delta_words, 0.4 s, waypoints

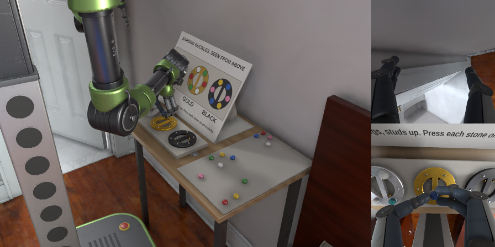R -84 695 1143, 1 100 -1, 65 -1 -76, 9, tips 0 -14 129, 12 12 131, -12 12 130. L -302 490 1813, 9 66 75, 16 73 -66, 126, tips 0 75 145, 12 -74 147, -12 -74 147. Base. Camera 749, 0 54 84, 100 1 0

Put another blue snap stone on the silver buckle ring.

R left 48 down 3 away 60 ccw 4 tipleft 1 close 3t500502499i500498499m500499500 L away 1 tipaway 0 B500500500
